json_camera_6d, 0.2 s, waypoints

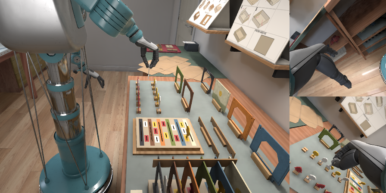R 23 -151 884, 1 88 47, 100 -6 8, 0, tips 15 39 124, 21 55 125, 4 52 125. L -359 -70 1312, -6 87 49, -97 5 -22, 96, tips 15 12 123, 21 -106 124, 4 -106 125. Base. Camera 1317, 5 -87 -49
{"right": {"position": [0.023, -0.151, 0.884], "rotation": [-0.099, -0.462, 0.881, 0.995, -0.058, 0.081], "gripper": 0.000, "thumb": [0.015, 0.039, 0.124], "index": [0.021, 0.055, 0.125], "middle": [0.004, 0.052, 0.125]}, "left": {"position": [-0.359, -0.070, 1.312], "rotation": [0.214, 0.488, -0.846, -0.975, 0.049, -0.218], "gripper": 0.096, "thumb": [0.015, 0.012, 0.123], "index": [0.021, -0.106, 0.124], "middle": [0.004, -0.106, 0.125]}, "base": [0.000, 0.000, 0.000]}

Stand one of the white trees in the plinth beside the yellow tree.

{"right": {"position": [0.045, -0.125, 0.841], "rotation": [-0.056, -0.489, 0.871, 0.998, -0.033, 0.045], "gripper": 0.000, "thumb": [0.015, 0.041, 0.124], "index": [0.021, 0.054, 0.125], "middle": [0.004, 0.051, 0.125]}, "left": {"position": [-0.359, -0.070, 1.312], "rotation": [0.215, 0.488, -0.846, -0.975, 0.059, -0.214], "gripper": 0.096, "thumb": [0.015, 0.012, 0.123], "index": [0.021, -0.106, 0.124], "middle": [0.004, -0.106, 0.125]}, "base": [0.000, 0.000, 0.000]}
